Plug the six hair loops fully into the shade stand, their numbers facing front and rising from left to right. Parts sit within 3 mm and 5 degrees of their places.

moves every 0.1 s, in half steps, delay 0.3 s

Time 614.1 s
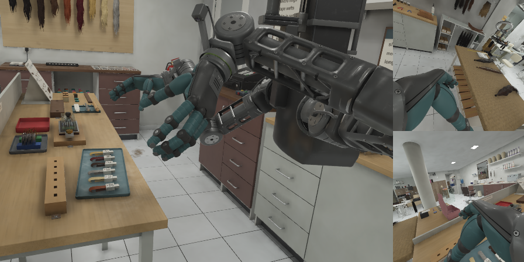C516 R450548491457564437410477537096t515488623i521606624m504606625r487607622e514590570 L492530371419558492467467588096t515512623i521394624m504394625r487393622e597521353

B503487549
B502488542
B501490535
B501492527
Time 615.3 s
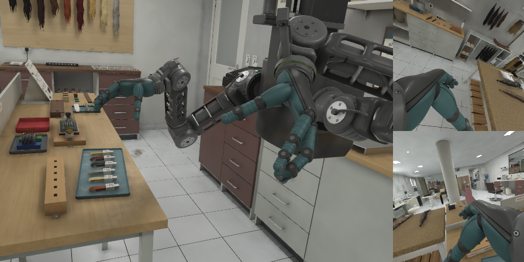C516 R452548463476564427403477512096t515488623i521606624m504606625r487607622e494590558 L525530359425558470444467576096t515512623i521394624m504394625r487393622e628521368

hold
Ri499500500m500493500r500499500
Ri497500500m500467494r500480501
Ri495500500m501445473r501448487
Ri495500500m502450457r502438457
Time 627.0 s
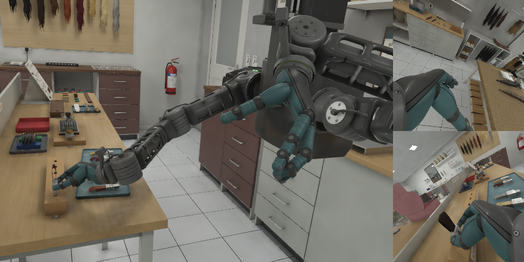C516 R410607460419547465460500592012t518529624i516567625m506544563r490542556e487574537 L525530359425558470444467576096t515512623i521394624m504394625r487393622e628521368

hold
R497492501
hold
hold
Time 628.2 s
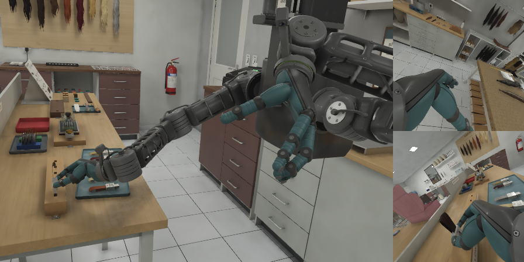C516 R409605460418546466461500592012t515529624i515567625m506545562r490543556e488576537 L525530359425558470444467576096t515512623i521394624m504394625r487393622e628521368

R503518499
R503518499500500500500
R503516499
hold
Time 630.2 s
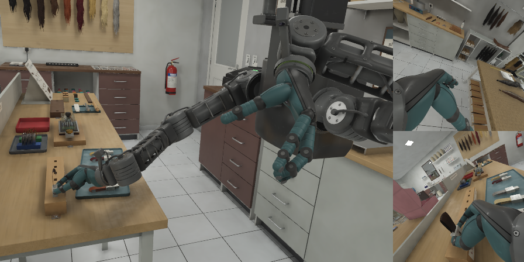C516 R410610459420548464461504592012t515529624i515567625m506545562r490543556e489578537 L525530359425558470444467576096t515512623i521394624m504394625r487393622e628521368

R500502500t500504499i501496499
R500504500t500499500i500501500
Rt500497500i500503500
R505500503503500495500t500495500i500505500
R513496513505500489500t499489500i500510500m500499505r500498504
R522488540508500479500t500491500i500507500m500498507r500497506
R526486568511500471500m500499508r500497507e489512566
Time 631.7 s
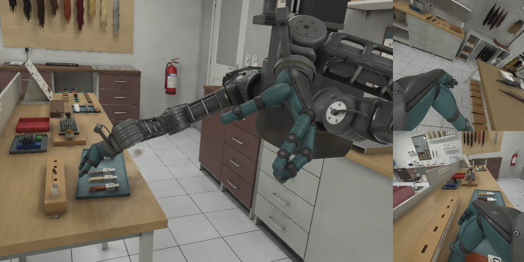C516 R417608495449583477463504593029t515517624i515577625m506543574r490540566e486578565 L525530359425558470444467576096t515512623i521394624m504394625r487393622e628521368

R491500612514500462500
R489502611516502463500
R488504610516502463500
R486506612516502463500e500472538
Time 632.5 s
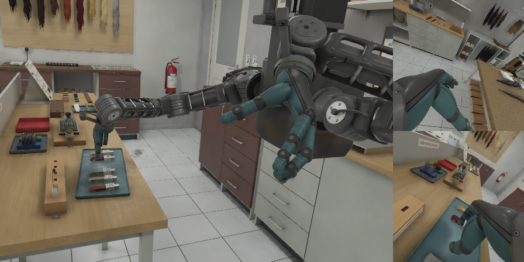C516 R414609540498600498466501594029t515517624i515577625m506543574r490540566e485567585 L525530359425558470444467576096t515512623i521394624m504394625r487393622e628521368

R486520593516502463500
R487522577515500465500
R489524552513500468500
R490522534513500472500
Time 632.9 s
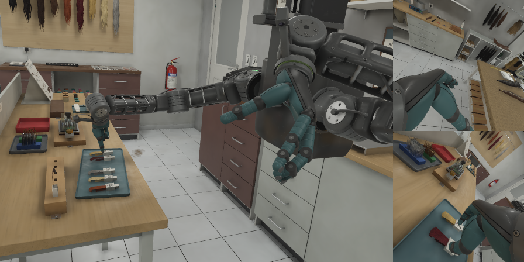C516 R412612562523597508467500594029t515517624i515577625m506543574r490540566e484564586 L525530359425558470444467576096t515512623i521394624m504394625r487393622e628521368

R495516516510500480500
R499510506507500488500
R500504500503500495500
hold
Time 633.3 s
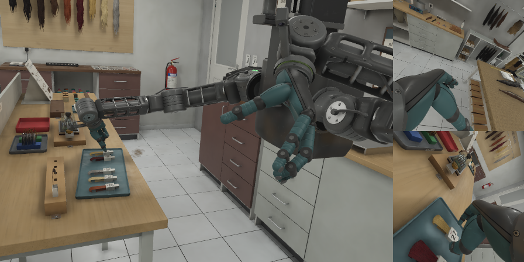C516 R411616570542589516467499594029t515517624i515577625m506543574r490540566e481562577 L525530358425558470444467576096t515512623i521394624m504394625r487393622e628521368

R500500500
hold
hold
hold
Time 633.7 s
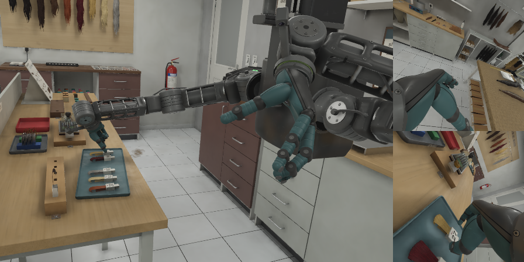C516 R411617570544588517467499594029t515517624i515577625m506543574r490540566e481562575 L525530359425558470444467576096t515512623i521394624m504394625r487393622e628521368

R500504500t500505500i500495500
R499510497
R499514497501498498500i501495500
R499516497t500503500i500495500
R499516497t500503500i500495500
R499514497t500503500i500495500
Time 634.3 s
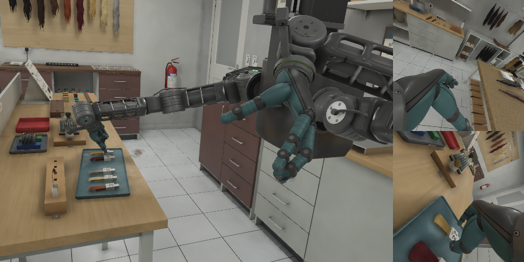C516 R411618570544588517467498594023t515521624i515573625m506543574r490540566e481563575 L525530359425558470444467576096t515512623i521394624m504394625r487393622e628521368

Rt500503500i500495500
R500504500t500503500i500495500
Rt499504500i500495500
Rt500501500i500497499
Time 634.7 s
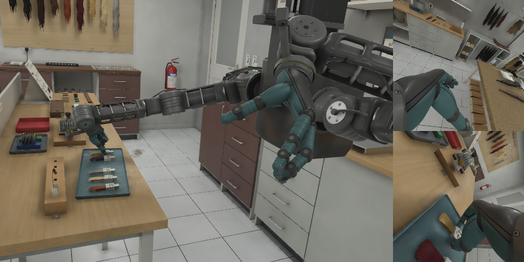C516 R411621570545588518466498594017t515524624i515568626m506543574r490540566e481564573 L525530359425558470444467576096t515512623i521394624m504394625r487393622e628521368

Rt501507498i501492497m500500499r500500499
Rt502511497i502489496m500500497r500500497
Rt501507499i501494499
R500496500499500502500t501507499m500500497r500500497
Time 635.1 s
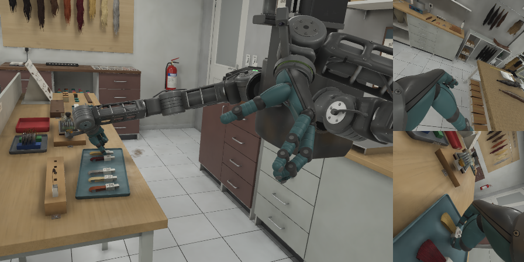C516 R411621570545588518466498594014t515525624i515565626m506543574r490540566e481564573 L525530359425558470444467576096t515512623i521394624m504394625r487393622e628521368

R501490498497500508500m500500497r500500497
R501474487494500517500t501506499m500500497
R502456466490500527500m500500497r500501497e510490551
R504446441487498532500
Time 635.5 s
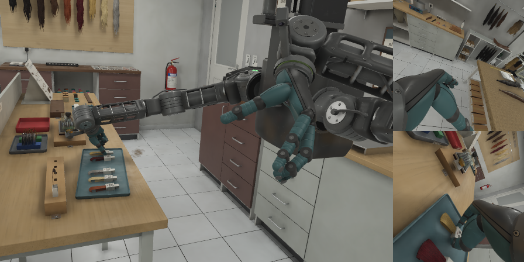C516 R411621569544588517466499594014t515525624i515564626m507544571r490540562e481564575 L525530359425558470444467576096t515512623i521394624m504394625r487393622e628521368

R502448421486498534500m500500497r500501498
R504460408485498535500t501508498i501492497m500500497r500501498
R502466402486500538500t501506499i501494498m500501498
R502472402486500538500r500501499
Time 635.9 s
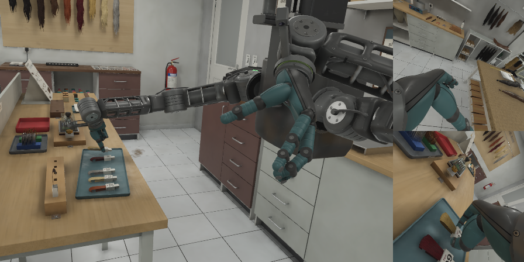C516 R411612561526596511465499594014t515525624i515564626m507544567r490541559e483563583 L525530359425558470444467576096t515512623i521394624m504394625r487393622e628521368

R502476402486498538500
R501480401486498538500e496510476
R501484401487498536500e496510472
R500486398485498535500e496512465
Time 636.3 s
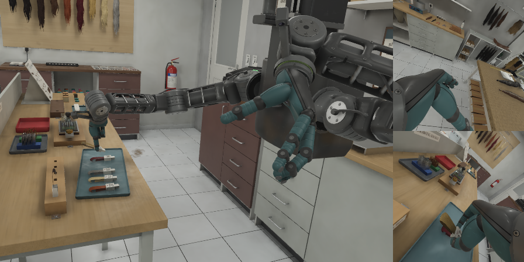C516 R410606541500600501465499594014t516525624i516564625m507545565r490542557e483565581 L525530359425558470444467576096t515512623i521394624m504394625r487393622e628521368

R500488398484498537500e497516460
R500492398486498538500e499518457
R500496398486498538500e499518452
R497498399486498538500e500516448
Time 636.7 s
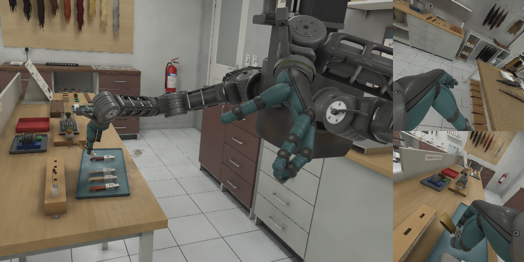C516 R410602521475596491464500593014t516525624i516564625m507545565r490542557e483568575 L525530359425558470444467576096t515512623i521394624m504394625r487393622e628521368

R496498401486500538500
R494502400486498538500
R493508401486498538500
R493512410486498538500t501508498
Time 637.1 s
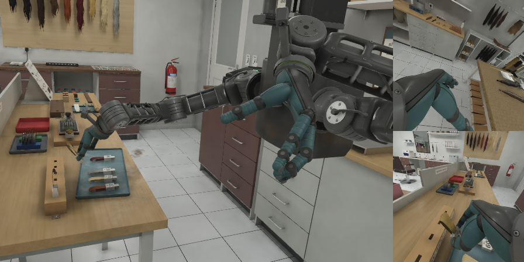C516 R408601500451585481463499593014t516525624i516564625m507545565r490542557e483571564 L525530359425558470444467576096t515512623i521394624m504394625r487393622e628521368

R490516423486498538500t501509498i501492498m500500499e511514448
R488520440485498535500t501511498i501491498e510512461
R488522459487498532500t501508498i501492498m500500498r500501499e514518474
R492518479491498525500t500506498i500493498e517526485
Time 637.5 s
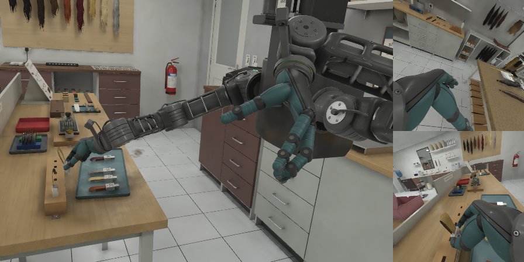C516 R406601481431567473462499593014t516526624i516564625m507545565r490542557e485575552 L525530359425558470444467576096t515512623i521394624m504394625r487393622e628521368

R495512492494500517500t500505499i500494499m499500500e516526493
R497506498495500511500m500500501r500499501e511518497
hold
Rt501507499i501492498m500500501
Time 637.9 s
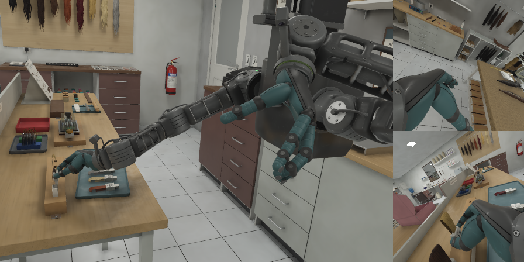C516 R404605473420549467461498592014t516526624i515564625m507545563r490543556e487579548 L525530359425558470444467576096t515512623i521394624m504394625r487393622e628521368

hold
hold
R503502499
R504502498503500499500e507510497
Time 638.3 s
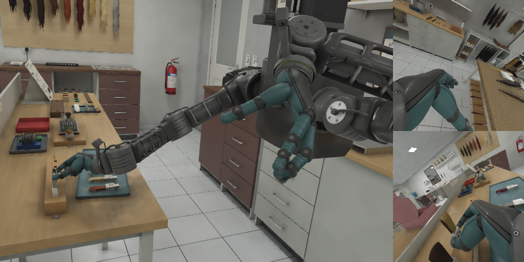C516 R403605473418546466461499592014t516526624i515564626m507544564r490542557e488580547 L525530359425558470444467576096t515512623i521394624m504394625r487393622e628521368

R504506498e510514495
R501512498e511516493
R500516500
R502518501
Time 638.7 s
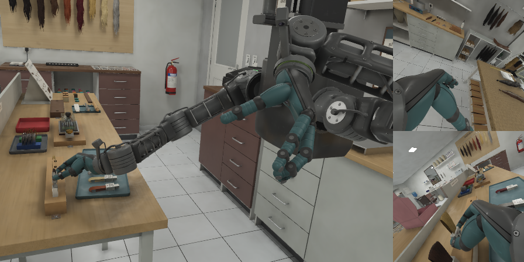C516 R404605473418547467461498592014t516526624i515564625m506544564r490542557e489582547 L525530359425558470444467576096t515512623i521394624m504394625r487393622e628521368

R502514501t499509498i501492498
Rt498510498i501490498
Rt498511497i502488497m500500499r500501499
Rt498513497i502486496
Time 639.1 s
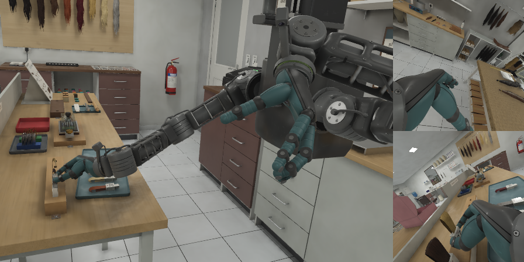C516 R404608473418546467462498592014t517526624i515564625m506544564r490542557e490583546 L525530359425558470444467576096t515512623i521394624m504394625r487393622e628521368

Rt498514496i503485495m500501499
R503510499t498516495i503482494
R503514499t498517495
R502520501
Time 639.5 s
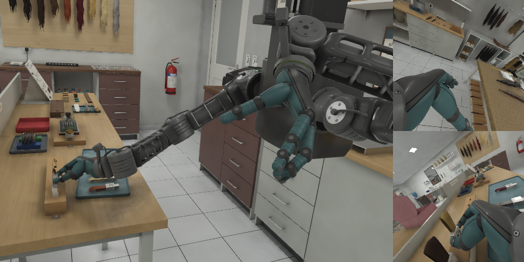C516 R404608473418546467462498592013t517527624i515564626m506544563r490543556e490583546 L525530359425558470444467576096t515512623i521394624m504394625r487393622e628521368

R502526501
R504526500
R504522500
R502510501
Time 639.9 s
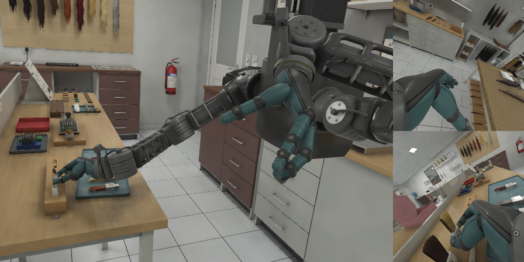C516 R404610473418546467462498592013t517527624i516564625m506545563r490543556e491584546 L525530359425558470444467576096t515512623i521394624m504394625r487393622e628521368

R499498502
R499494502
R499494502
Rt499514496i502485495
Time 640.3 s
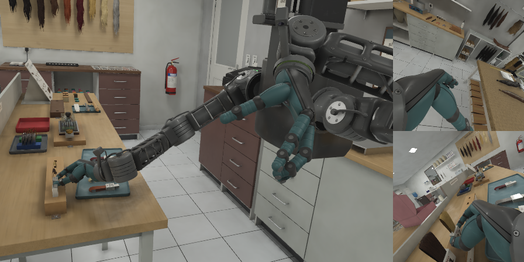C516 R404610472418546467461498592013t517527624i516564625m506545563r490543556e491584546 L525530359425558470444467576096t515512623i521394624m504394625r487393622e628521368

Rt499513497i502487496
Rt500515496i502485495
Rt500512497i502488497
R500500500t500504499i500496499
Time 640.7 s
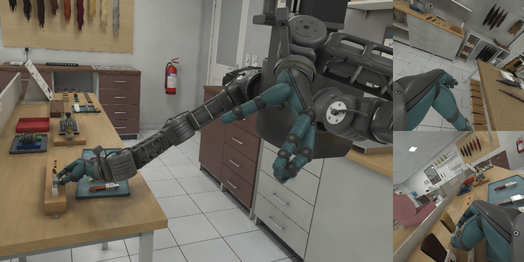C516 R404610473418547467462498592014t515526624i516564626m506545563r490543556e491584546 L525530359425558470444467576096t515512623i521394624m504394625r487393622e628521368

R500502500t500499500i500501500
Rt500497500i500503500
R500504500t500495500i500505500
R502502501501500494500t500490500i500513500m500499505r500498504
R508498503505500489500t500493500i500510500m500498507r500499505
R517490506507500481500t500497500m500498507r500499505
R526488511511500471500m500500506r500499505
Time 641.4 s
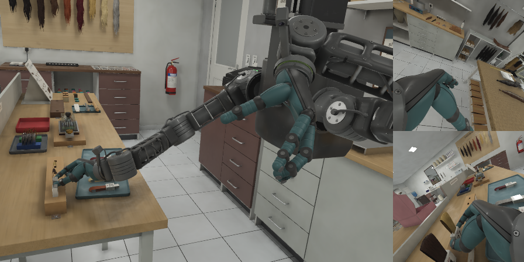C516 R404610473419548467462498592023t515520624i515571626m506545564r490543557e491584546 L525530359425558470444467576096t515512623i521394624m504394625r487393622e628521368

R533486516512502465500m500500505r500499504e490486512
R536486518513502464500r500499503
R538488519513502464500r500499502
R538492522514500462500
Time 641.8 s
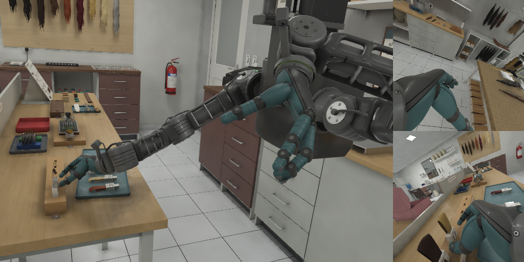C516 R409609475428563471462499592029t515516624i515577626m506543573r490541564e490583548 L525530359425558470444467576096t515512623i521394624m504394625r487393622e628521368

R537494521514500462500
R537494521514502462500
R537496521513502464500e490482496
R536498518513500464500e472452506
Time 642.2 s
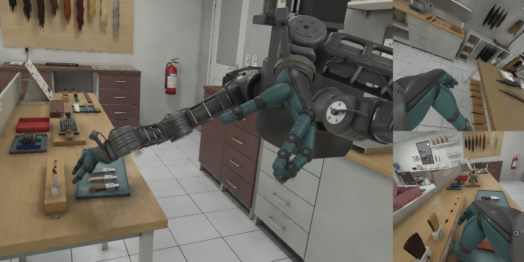C516 R417607479447582479462499592029t515516624i515577626m506543574r490540566e488581548 L525530359425558470444467576096t515512623i521394624m504394625r487393622e628521368

R533498518515500465500e452408517
R531502522515502465500e450394516
R531506526513504464500e463408510
R532512525512502462500e477430502
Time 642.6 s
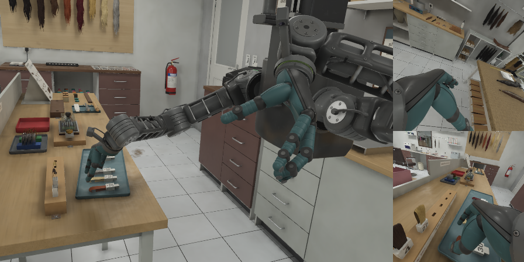C516 R426608483469594488462499592029t515516624i515577626m506543574r490540566e483572550 L525530359425558470444467576096t515512623i521394624m504394625r487393622e628521368

R529516521514502462500e488446493
R527520517514502462500e493458481
R522524514514502462500e498472473
R514526509512500462500e501478465
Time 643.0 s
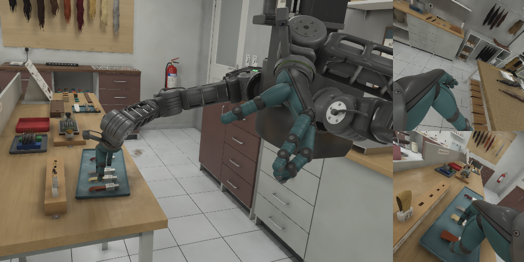C516 R433610489493600498463499593029t515516624i515577626m506543574r490540566e478556551 L525530359425558470444467576096t515512623i521394624m504394625r487393622e628521368

R504524505512500465500e505486454
R500518500511502471500e509490449
R498510499508502479500e509492459
R498506499504500486500e507494474
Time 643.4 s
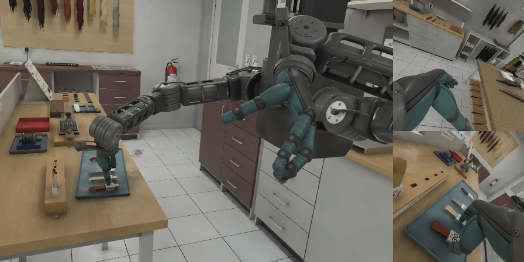C516 R437615492518598507464500593029t515516624i515577626m506543574r490540566e478551544 L525530359425558470444467576096t515512623i521394624m504394625r487393622e628521368

hold
hold
hold
R500504500501500498500t500505500i500495500
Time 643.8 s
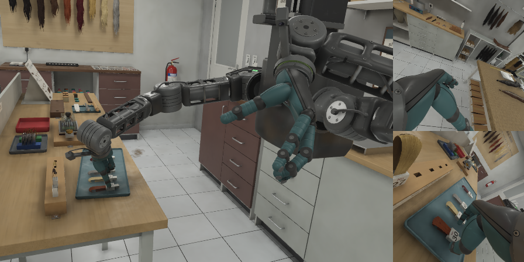C516 R437616492529595511464500593029t515516624i515577626m506543574r490540566e479550537 L525530359425558470444467576096t515512623i521394624m504394625r487393622e628521368

R501510498
R501516498502498497500t500505500i500495500
R501518498t500504500i500495500
R500516500t500503500i500494500
R498514499t500504500i500494500
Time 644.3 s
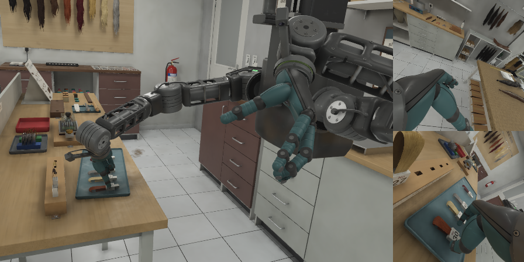C516 R437618491530595512464500593022t515521624i515573626m506543574r490540566e480551536 L525530359425558470444467576096t515512623i521394624m504394625r487393622e628521368

R498510499t500504500i500494500
R500506500t500504500i500494500
Rt500502500i500496499
Rt500508498i501491497m500500498r500501498
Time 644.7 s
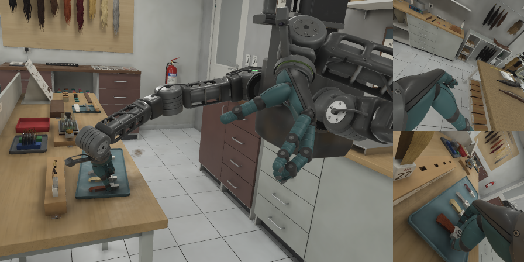C516 R437621491531594512464500593015t515525624i516566626m506543574r490540566e481553535 L525530359425558470444467576096t515512623i521394624m504394625r487393622e628521368

Rt501514496i502486495m500500497r500500497
Rt501516496i502485495m500500497r500500497
Rt501513497i502488496m500500497r500500497
R500500500499500502500t501506499i501494499m500500497r500500497
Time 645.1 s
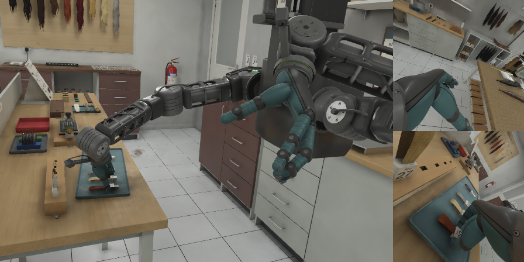C516 R437621491531594512464500593013t515526624i515564625m506543573r490540565e480553535 L525530359425558470444467576096t515512623i521394624m504394625r487393622e628521368

R502496501499500506500m500500497r500500497
R500484500495498516500i501493498m500500497r500501497e486480529
R497470501489498526500i501494498m500500497e479460548
R493458500486498534500i501493498m500500497r500501498e481444557
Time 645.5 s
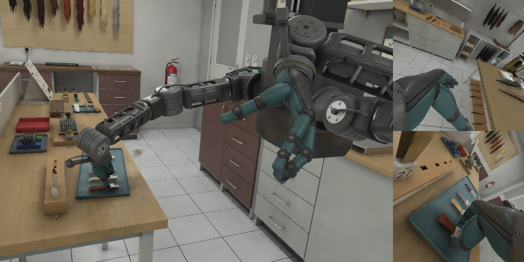C516 R437621491530595512464500593013t515526624i515564625m507544569r490540561e480553536 L525530359425558470444467576096t515512623i521394624m504394625r487393622e628521368

R487454501485500535500t501509498i501492498r500501498e485438547
R479456499487500536500t501507498i501493498m500501498
R473460497486500538500i500494499r500501499
R471466498486500538500t500506499
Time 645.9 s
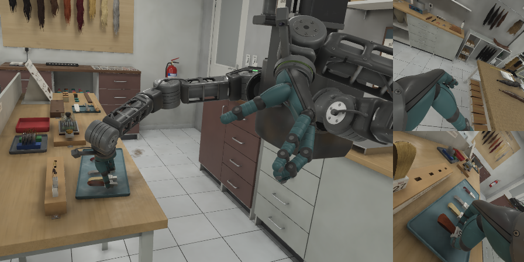C516 R436615491512599505462500593013t515525624i515564625m507544565r490542558e477543546 L525530359425558470444467576096t515512623i521394624m504394625r487393622e628521368

R468468499484498537500
R463472498484498537500i501493498r500500501
R462476497486498538500
R459482498486500538500
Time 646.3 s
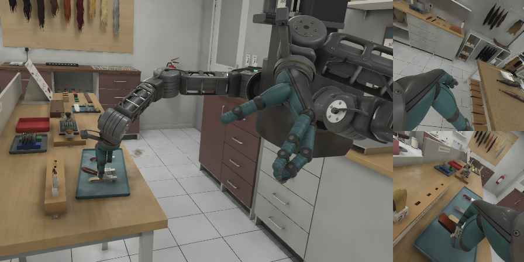C516 R429607490485599495462499593014t515526624i515565626m507545564r490543556e476538553 L525530359425558470444467576096t515512623i521394624m504394625r487393622e628521368

R457484497486500538500
R457488497486500538500
R457492494486498538500
R457498494486498538500
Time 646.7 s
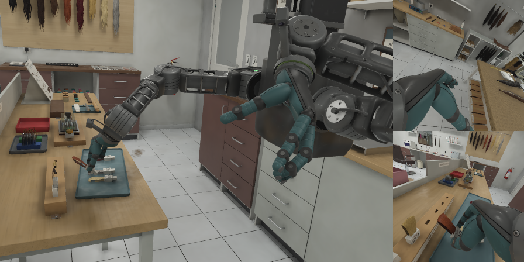C516 R420603489461591484462499592014t515525624i515564625m507545564r490543557e475537557 L525530359425558470444467576096t515512623i521394624m504394625r487393622e628521368

R454500495486498538500e501538510
R454506495486500538500e504562509
R455512496486500538500t500508498e510594514
R459514493484500540500t500509498i501492498r500500499e520610510
